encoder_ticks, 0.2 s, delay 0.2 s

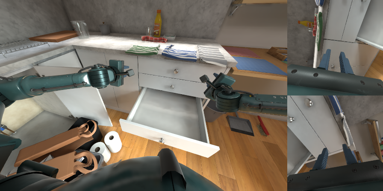R joints 107 49 -125 117 2 -70 37, 597 -242 872, 98 -13 -18, 14 -27 95, 42. L joints 83 61 -85 126 19 -62 -13, 555 207 894, 94 -9 -34, -34 4 -94, 26. Torso joints 206. Base. Head 12 42. Camera 111 17 1141, 73 15 -67, 21 -98 0
3264,2608,629,3382,2076,1253,2468,42,2989,2741,1080,3486,2269,1345,1905,26,206,0,0,2048,2184,2526

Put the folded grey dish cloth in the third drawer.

3242,2602,653,3267,2009,1339,2381,42,2987,2741,1079,3486,2267,1345,1907,26,207,0,0,2048,2186,2526
